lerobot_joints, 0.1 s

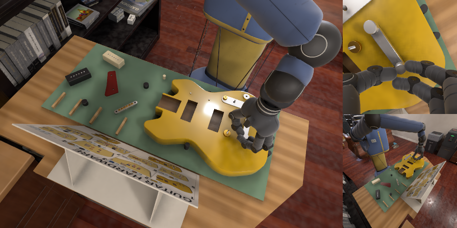R joints 116 -10 -110 77 -72 30 111, 740 292 79, 0 0 -100, 40 92 0, 1, tips 0 -16 159, 15 17 162, -15 -2 155. Torso joints 549. Base. Camera 1154 244 716, -47 -24 -85, -56 82 8
{"j1.pos": 115.9, "j2.pos": -9.7, "j3.pos": -109.7, "j4.pos": 77.1, "j5.pos": -71.8, "j6.pos": 29.9, "j7.pos": 111.0, "grip.pos": 1, "thumb_x.pos": 0.0, "thumb_y.pos": -16.3, "thumb_z.pos": 159.1, "index_x.pos": 15.2, "index_y.pos": 16.8, "index_z.pos": 161.6, "middle_x.pos": -15.2, "middle_y.pos": -2.4, "middle_z.pos": 154.9, "t1.pos": 548.6, "forward.pos": 0.0, "left.pos": 0.0, "turn_left.pos": 0.0}

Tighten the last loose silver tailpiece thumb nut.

{"j1.pos": 116.0, "j2.pos": -9.8, "j3.pos": -109.7, "j4.pos": 77.0, "j5.pos": -71.7, "j6.pos": 29.9, "j7.pos": 111.0, "grip.pos": 4, "thumb_x.pos": 0.0, "thumb_y.pos": -19.3, "thumb_z.pos": 159.1, "index_x.pos": 15.2, "index_y.pos": 19.8, "index_z.pos": 161.6, "middle_x.pos": -15.2, "middle_y.pos": 0.6, "middle_z.pos": 154.9, "t1.pos": 548.4, "forward.pos": 0.0, "left.pos": 0.0, "turn_left.pos": 0.0}
